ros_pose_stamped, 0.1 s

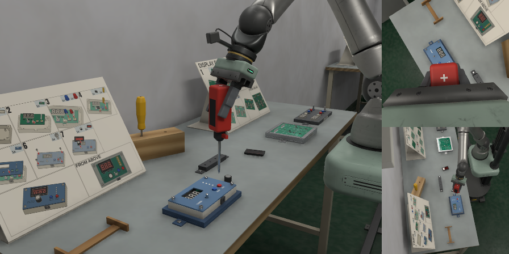R 337 405 218, 20 41 -89, 90 -44 0, 42. Base. Camera -90 1128 422, 55 -79 -28, -82 -57 0
pose: {position: {x: 0.3366, y: 0.4045, z: 0.2178}, orientation: {x: -0.825, y: -0.513, z: -0.200, w: 0.126}}
gripper: {position: 0.0419}
base: {forward: 0.0000, left: 0.0000, turn_left: 0.000}

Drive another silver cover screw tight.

pose: {position: {x: 0.3085, y: 0.4034, z: 0.2123}, orientation: {x: -0.835, y: -0.497, z: -0.202, w: 0.121}}
gripper: {position: 0.0010}
